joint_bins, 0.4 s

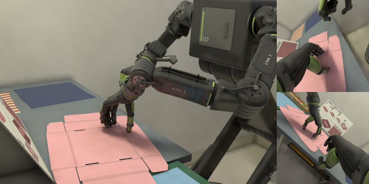R joints 17 38 -45 139 1 -77 47, 401 -102 69, 32 9 -94, 91 25 33, 27, tips 16 17 107, 16 76 108, 6 44 74, -10 40 66, -21 39 60. L joints 52 21 -53 81 72 -71 -35, 510 19 24, 0 0 -100, -21 98 0, 59, tips 16 -11 125, 21 -85 125, 4 -85 125, -12 -85 122, -28 -87 109. Torso joints 371. Base. Camera 981 828 438, -53 -79 -31, -84 54 3

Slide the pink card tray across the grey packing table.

128 128 128 128 128 128 128 73 128 128 128 128 128 128 128 128 128 128 128 128 128 128 128 142 121 134 86 147 120 83 161 127 130 128 128 128 128 128 128 128 128 128 128 128 128 128 128 128 128 128
